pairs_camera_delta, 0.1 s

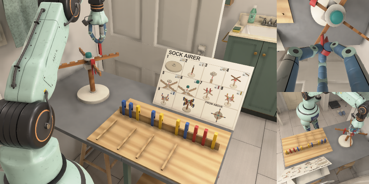R -196 -261 1130, -3 80 59, -49 -53 69, 6, tips 0 -9 145, 11 5 147, -12 6 147. Base. Camera 1540, 0 -83 -55

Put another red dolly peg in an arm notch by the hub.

position x=+1 y=+5 z=+2 rotation rx=-1.1 ry=+1.3 rz=+0.8 grip=-6 thumb thumb_x=+0 thumb_y=+3 thumb_z=-1 index index_x=-19 index_y=-2 index_z=-9 middle middle_x=+19 middle_y=-2 middle_z=-9 | base forward=+0 left=+0 turn_left=+0.0
